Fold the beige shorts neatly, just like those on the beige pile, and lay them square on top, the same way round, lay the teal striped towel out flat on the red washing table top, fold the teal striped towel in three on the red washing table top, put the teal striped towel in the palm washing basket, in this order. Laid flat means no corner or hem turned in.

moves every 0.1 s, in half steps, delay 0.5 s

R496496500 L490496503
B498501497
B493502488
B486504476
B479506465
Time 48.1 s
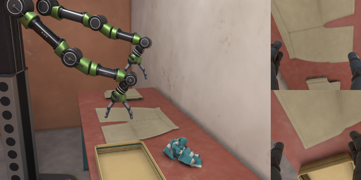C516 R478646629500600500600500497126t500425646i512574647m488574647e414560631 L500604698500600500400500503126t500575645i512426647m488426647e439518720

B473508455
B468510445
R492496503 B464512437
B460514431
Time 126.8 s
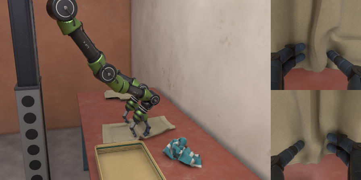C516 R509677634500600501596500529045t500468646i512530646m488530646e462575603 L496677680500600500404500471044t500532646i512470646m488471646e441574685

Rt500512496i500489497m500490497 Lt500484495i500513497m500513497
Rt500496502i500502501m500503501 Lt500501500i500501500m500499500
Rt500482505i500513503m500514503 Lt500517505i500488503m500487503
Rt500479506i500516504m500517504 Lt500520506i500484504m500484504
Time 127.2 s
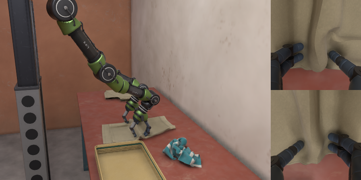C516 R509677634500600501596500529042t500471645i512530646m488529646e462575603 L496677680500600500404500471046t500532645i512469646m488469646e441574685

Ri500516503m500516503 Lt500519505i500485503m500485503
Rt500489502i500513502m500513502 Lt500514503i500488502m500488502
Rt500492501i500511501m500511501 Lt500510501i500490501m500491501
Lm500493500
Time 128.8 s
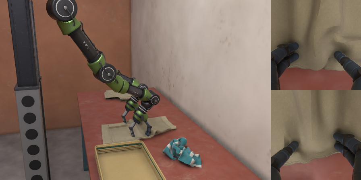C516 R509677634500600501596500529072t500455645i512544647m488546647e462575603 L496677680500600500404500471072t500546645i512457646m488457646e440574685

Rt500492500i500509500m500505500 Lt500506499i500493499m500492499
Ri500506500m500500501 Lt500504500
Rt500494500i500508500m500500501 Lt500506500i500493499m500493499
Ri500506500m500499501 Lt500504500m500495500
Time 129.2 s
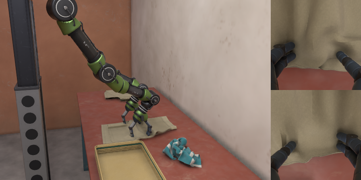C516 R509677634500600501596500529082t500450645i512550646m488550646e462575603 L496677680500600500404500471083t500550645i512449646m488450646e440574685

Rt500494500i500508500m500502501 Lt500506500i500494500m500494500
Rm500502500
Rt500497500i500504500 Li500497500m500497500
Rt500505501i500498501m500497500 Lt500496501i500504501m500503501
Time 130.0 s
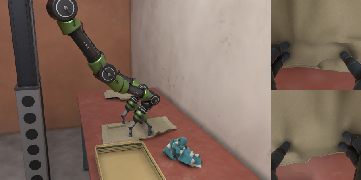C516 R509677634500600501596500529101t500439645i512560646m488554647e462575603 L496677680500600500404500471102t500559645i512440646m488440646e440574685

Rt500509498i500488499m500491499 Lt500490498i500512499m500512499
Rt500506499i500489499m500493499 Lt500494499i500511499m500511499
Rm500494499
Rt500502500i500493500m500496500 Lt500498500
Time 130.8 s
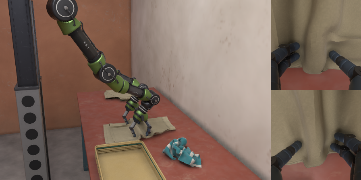C516 R509677634500600501596499529057t500464645i512542646m488534646e462575603 L496677680500600500404500471054t500533645i512463646m488462646e440574685

R498460498498496500500t500493501i500503500m500509501 L498460500500504500500t500509501i500493500m500494500
R500456498500494500500t500491500i500506500m500511500 L500454502500506500500t500511501i500491500m500491500
R500460498500492500500 L500460504500508500500
R502468498500490500500m500505500 L501468506500512500500
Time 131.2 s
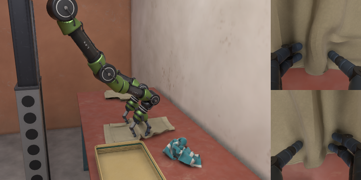C516 R509677634500600501596499529053t500465645i512539646m488532646e462575603 L496677680500600500404500471050t500533645i512466646m488465646e440574685

R504476500500484500500 L503478508500516502500
R504482498500478500500 L505482509500522502500
R506484497500474500500 L505484511500526500500
R507486495500472500500 L504484514500528500500
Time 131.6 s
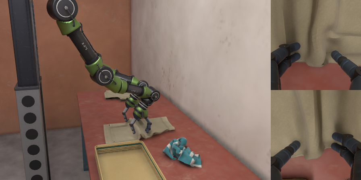C516 R509671634500600500595500531065t500458646i512541646m488540647e458578601 L496670680500600500403500474064t500541646i512460646m488460646e435577685

R509488495500470500500 L504486518500530500500
R511490493500468500500t500501500i500499500 L504486522500532500500t500499499i500501500m500501500
R513490492500468500500m500499500 L507488523500532500500
R515488492498466500500m500499500 L507490525500534500500
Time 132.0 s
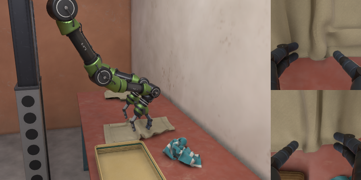C516 R511666634500600501590499543070t500456645i512543646m488543647e456579601 L497666682500600500401500487069t500544646i512458646m488457646e435577685

R515488492498466500500t500504500i500497500m500497500 L509490527500534500500t500499500m500501500
R515488492500464500500t500502500 L510490531502536500500
R517488492500464500500t500505500i500496500m500496500 L512488531502536500500t500496500i500503500m500503500
R519488492500462498500t500501500i500498500m500498500 L512488531502538500500t500498500
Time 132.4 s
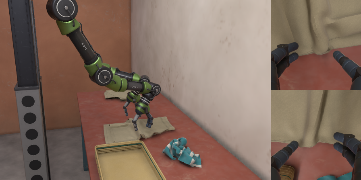C516 R513664633500600501580500560069t500456645i512543646m488543647e457578602 L498664686500600500400500506068t500543645i512458646m488458646e435577685

R519486494500462498500t500504500i500497500m500497500 L513486529500540500500t500495500i500504500m500504500
R520486496500462500500t500501500i500499500m500499500 L515484526500540500500t500499500i500502500m500502500
R522484500500460500500m500499500 L517482524500540500500t500496500i500503500m500503500
R522482502498460500500 L519482524502540498500t500500501i500500501m500501500
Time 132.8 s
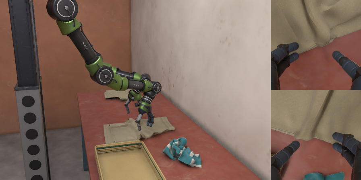C516 R516663632499600501567500574065t500459645i512540646m488541647e458578603 L500663690499600500403500525067t500542645i512458646m488458646e436577686

R525478503500458498500i500499500m500498500 L521480524502542498500i500501500m500501500
R529476505500458498500i500499500m500499500 L521478524502542500500t500500501
R531476505500458498500t500504500i500497500m500497500 L523476524500542500500t500496499i500503499m500503500
R533474506500458500500t500502500m500497500 L527474523500542500500t500498499i500502500
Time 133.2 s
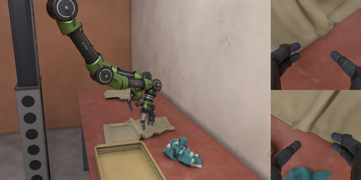C516 R520660631499600501548500588060t500462645i512538646m488539647e458577603 L503660696499600500412500548060t500538645i512462646m488461646e437576686

R535474506500458500500t500505499i500496499m500496499 L529476525500544500500t500495499i500504500m500504500
R537472506500458500500t500501500i500498500m500497500 L531474523502544500500t500499500i500502500m500502500
R537472506500456498500t500504500i500497500m500497500 L531474521502544498500t500497500i500502500m500502500
R537472508500456498500t500500501i500500501m500499500 L530472519500544498500t500501500m500501500
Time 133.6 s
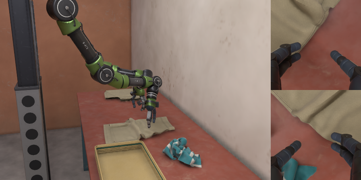C516 R526656632500600500520500598058t500462645i512537647m488538647e459577604 L508656701499600500430500572057t500537646i512463646m488463646e437576686

R535472508500456498500 L530472519500544500500
R535470508500456498500t500498500 L532472517500544500500
R533470508500456500500m500501500 L534472512502544500500
R531472509500458500500 L531472509502544498500
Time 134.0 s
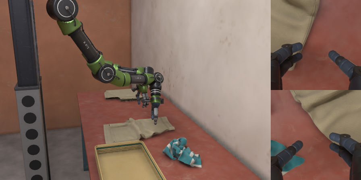C516 R532652633499600500497500600052t500465645i512534646m488534646e460576605 L513653704499600500449500586051t500534645i512466646m488466647e438576687

R532472513500458500500 L533470506500544498500
R530472515500458498500 L533470504500542498500
R528470519500458498500 L532470502500542500500
R527470521500458498500 L532470500500542500500
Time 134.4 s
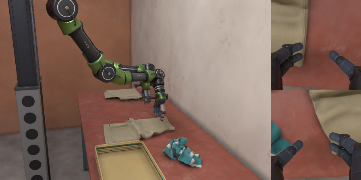C516 R539647634500600500469500595052t500465646i512535647m488533646e461575606 L519648708499600500475500597051t500535645i512466646m488466647e438575687

R525470523502458500500 L532470500500542498500
R525470525502458500500 L532470498500542498500
R523470526500460500500 L530472497500542498500
R523470526500460498500 L530470497500540500500
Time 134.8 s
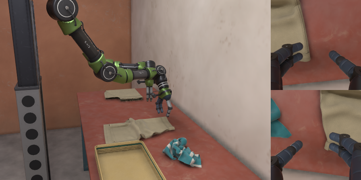C516 R545643637499600500445500584053t500465645i512535647m488534646e462574606 L525643709500600500502500600051t500535645i512466646m488466647e439575688

R521472526500462498500 L530472495500540500500
R519474526502462500500 L530472495500538498500
R519474526502462500500 L528472495500538498500
R517474524502464502500 L526472495498536500500
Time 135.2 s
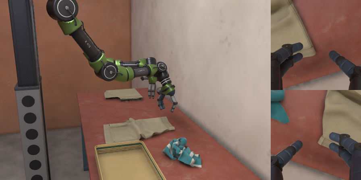C516 R550638641499600500425499566053t500465645i512535647m488534646e463573607 L532638709500600500528500596051t500535645i512466646m488466647e440574688

R517474524502466502500 L525474491496536500500
R515476522502468504500 L523476491496532500500
R508484515502478502500 L515484494496522500500
hold
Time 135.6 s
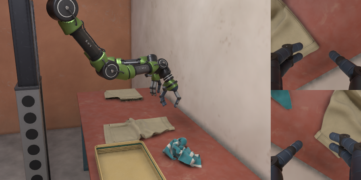C516 R554632647499600500410500543053t500465645i512535647m488534646e465572608 L538632708500600500554500584051t500535645i512466646m488466647e442573688

R498496500502496500500
hold
L496498498
hold
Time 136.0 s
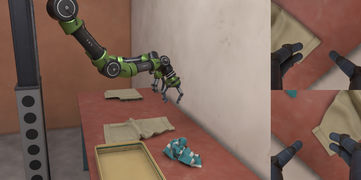C516 R557628651498600500403497525053t500465645i512535647m488534646e467570609 L542628707499600498569502572051t500535645i512466646m488466647e444571689

hold
hold
L496498498
hold
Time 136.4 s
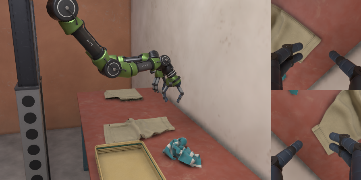C516 R557628651498600501403497523053t500465645i512535647m488534646e467570609 L543628707499600498570503571051t500535645i512466646m488466647e444571689

hold
L498498498
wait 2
R503490510500490502500 L507490495500512500500
R508484519502478504500 L515484490498522502500
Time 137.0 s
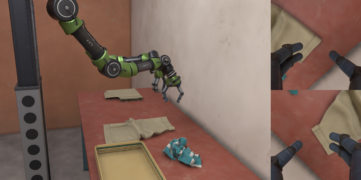C516 R557628651498600501403497523053t500465645i512535647m488534646e467570609 L542628707499600498570503571051t500535645i512466646m488466647e444571689

R511478525502472504500 L521478488496528502500
R509480523502472504500 L521478488494530503500
R509478523502472504500 L521478488494528501500
R507480523504474504500 L519480488496526500500
R507480523504476504500 L517482486496524500500
R507482523502476502500 L517480486496524502500
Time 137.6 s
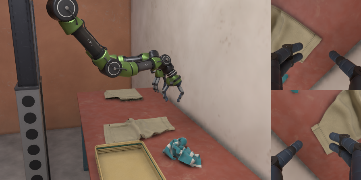C516 R558627653496600502401496516053t500465645i512535647m488534646e469568610 L544627706498600497576504565051t500535645i512466646m488466647e446570690

R504484520502478502500 L515482486496522502500
R504484520502480502500 L513484488496520500500
R504484518502482502500 L511486489498518500500
R502488514502484502500 L509488491498516500500
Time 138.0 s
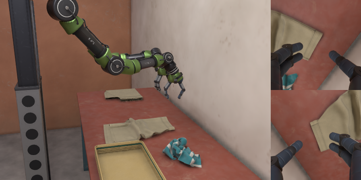C516 R560624657493600502400493500053t500465645i512535647m488534646e471566611 L548624704496600495585506553051t500535645i512466646m488466647e448568690

R499492508502490502500 L505490493
hold
R498496500
hold
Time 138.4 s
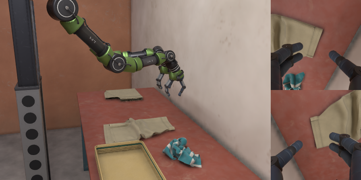C516 R561621661492600502401492486053t500465645i512535647m488534646e474564613 L551621702494600493591508540051t500535645i512466646m488466647e452565691

hold
R498502498 L496502498
R498510498e506504503 L498510498e506506501
R498522498e506518503 L498524498e506520501
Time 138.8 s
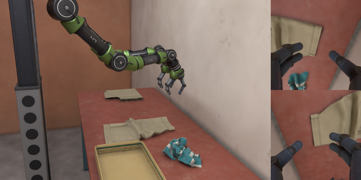C516 R562619664490599503403491479053t500465645i512535647m488534646e475562614 L553619700493600493594509534051t500535645i512466646m488466647e453564691

R496536498e506534503 L498536498e506534501
R498548498e506540503 L498548498e506540501
R498558498e506542503 L498556500e506542501
R498554498e506542503 L498554500e506542501
R498550500e504542504 L498550500e506544501
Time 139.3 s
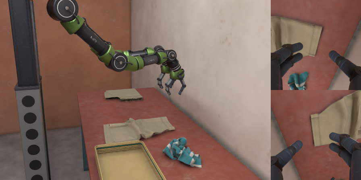C516 R562621664490599503403491479053t500465645i512535647m488534646e475564614 L553621700493600493594509534051t500535645i512466646m488466647e453565691

R496546500e504544504 L496546498e506544501
R496546498e504544504 L496548498e504544502
R498544498e504542502 L496544498e506544501
R498546498e506542503 L498546498e506542501
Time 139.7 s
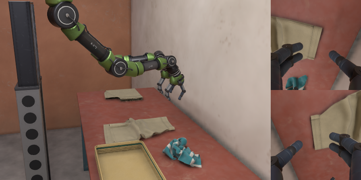C516 R562631664490599503403491479053t500465645i512535647m488534646e476572614 L553631700493600493594509534051t500535645i512466646m488466647e453574691

R498546500e506542503 L498546498e506542501
R498546498e506542503 L498548500e506542501
R498546498e506542503 L498546500e506542501
R498544498e506542501 L498544500e506542501
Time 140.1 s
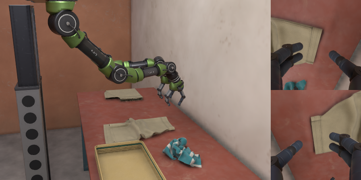C516 R562639664490599503403491479053t500465645i512535647m488534646e475579614 L553639700493600493594509534051t500535645i512466646m488466647e453580691

R498544498e504542504 L498542498e506544501
R498544498e504544504 L496544498e504544502
R498546498e504544504 L496546498e504544502
R498540500e504544504 L498540500e506544501
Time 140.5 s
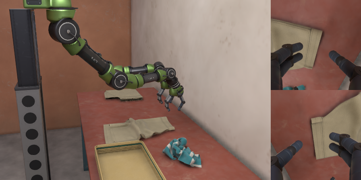C516 R562648664490599503403491479053t500465645i512535647m488534646e475587614 L553648700493600493594509534051t500535645i512466646m488466647e453589691

R498530500e504540504 L498528500e506538501
L498514500
hold
hold
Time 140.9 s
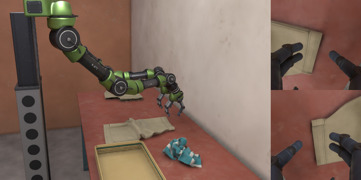C516 R562656664490599503403491479053t500465645i512535647m488534646e476596614 L553656700493600493594509534051t500535645i512466646m488466647e453598691

hold
R496500498
hold
hold
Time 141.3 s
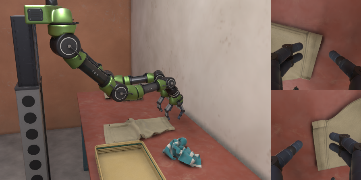C516 R562661664490599503403491479053t500465645i512535647m488534646e476604614 L553661701493600493594509534051t500535645i512466646m488466647e453606691

R496504498 L498502498
R494508499 L498508496
R492514501 L496514496
R492518501 L496518496500502500500
R492522501 L496522496
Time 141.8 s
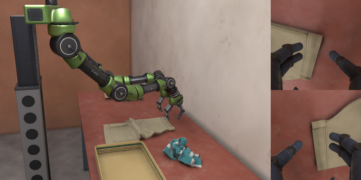C516 R562661664490599503403491479053t500465645i512535647m488534646e475604614 L552661700493600493594509534051t500535645i512466646m488466647e453606691

R492524501 L495524494
R492526503 L495526494
R492528501 L494528497
R494528501 L496530498
